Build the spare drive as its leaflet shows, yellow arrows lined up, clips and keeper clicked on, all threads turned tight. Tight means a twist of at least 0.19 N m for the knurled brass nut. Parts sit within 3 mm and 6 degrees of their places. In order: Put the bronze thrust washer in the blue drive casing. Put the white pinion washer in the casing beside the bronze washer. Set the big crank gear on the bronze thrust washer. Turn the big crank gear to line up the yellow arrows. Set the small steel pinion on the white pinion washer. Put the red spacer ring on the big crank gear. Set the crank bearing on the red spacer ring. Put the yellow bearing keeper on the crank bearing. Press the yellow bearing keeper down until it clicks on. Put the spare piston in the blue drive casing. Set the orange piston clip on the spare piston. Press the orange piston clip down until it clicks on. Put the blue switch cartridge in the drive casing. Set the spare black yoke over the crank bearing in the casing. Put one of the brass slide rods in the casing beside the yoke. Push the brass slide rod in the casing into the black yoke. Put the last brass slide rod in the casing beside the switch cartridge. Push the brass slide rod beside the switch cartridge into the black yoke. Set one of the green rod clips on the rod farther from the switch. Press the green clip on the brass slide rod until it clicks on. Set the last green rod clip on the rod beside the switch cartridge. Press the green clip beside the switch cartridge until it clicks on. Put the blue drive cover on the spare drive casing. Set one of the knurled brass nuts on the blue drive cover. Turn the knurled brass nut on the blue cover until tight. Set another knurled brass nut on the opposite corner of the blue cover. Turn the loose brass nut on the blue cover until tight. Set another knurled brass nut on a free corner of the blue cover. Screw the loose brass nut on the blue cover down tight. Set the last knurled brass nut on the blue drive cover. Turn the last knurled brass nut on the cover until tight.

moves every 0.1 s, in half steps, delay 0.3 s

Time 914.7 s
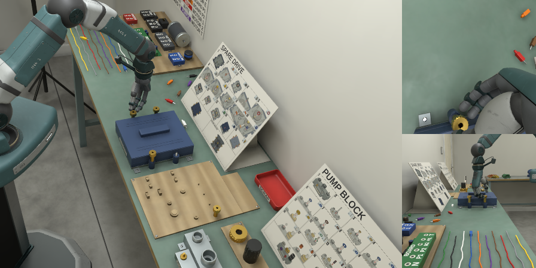C541 R467751562485580441519560577027t515526625i524568625m506568625e425636520

R479500474500386500500
R487498469500386500500
R499498466500386500500
R509500465500386500500
R519500470500384500500
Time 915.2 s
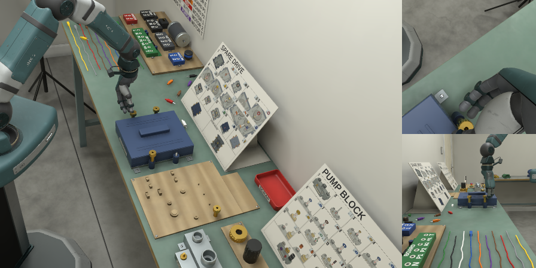C541 R464750558543580458443560556027t515526625i524568625m506568625e418630518

R528500475498384500500
R535500485498384500500
R536500495500394500500
R523502508500430500500
R506504518500478500500
